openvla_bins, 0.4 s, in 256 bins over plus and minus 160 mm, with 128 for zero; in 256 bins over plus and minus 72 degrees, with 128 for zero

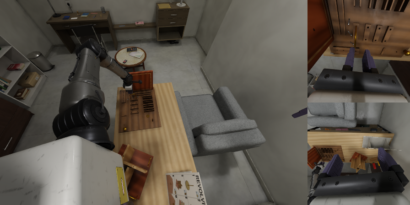R 440 73 279, 0 53 85, 33 80 -50, 94. L -210 -102 971, 0 55 83, 5 83 -55, 24. Base. Head 71 58. Camera 935, 0 -53 -85

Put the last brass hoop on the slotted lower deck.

128 128 128 128 128 128 255 123 132 146 129 124 121 64 128 128 128 128 128
